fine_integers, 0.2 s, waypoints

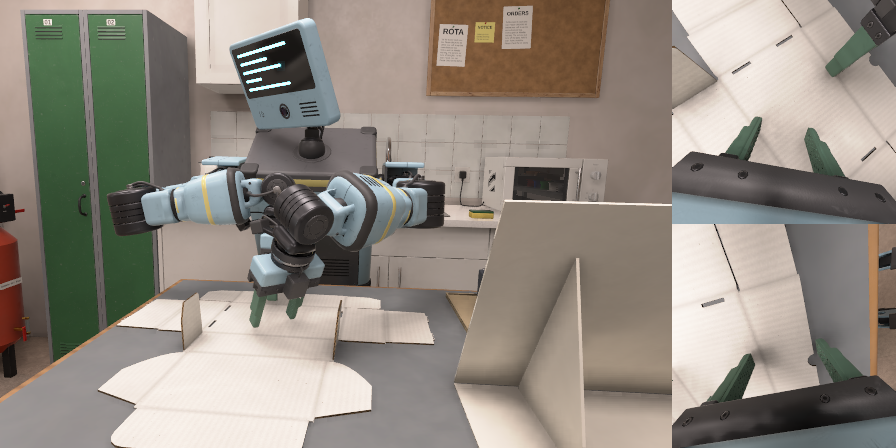R 408 -38 25, 5 0 -100, -100 6 -5, 85. L 570 -16 29, -34 -28 -90, -63 77 0, 60. Base. Camera 1279 122 300, -99 -5 -15, -5 100 2
40841,-3803,2518,-21258,22666,-492,8543,56981,-1554,2910,9062,-25431,2143,6030,0,0,0

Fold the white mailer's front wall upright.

40976,-3667,944,-21478,22403,-552,8543,56886,-1631,1508,9185,-25341,2146,6030,0,-2,0
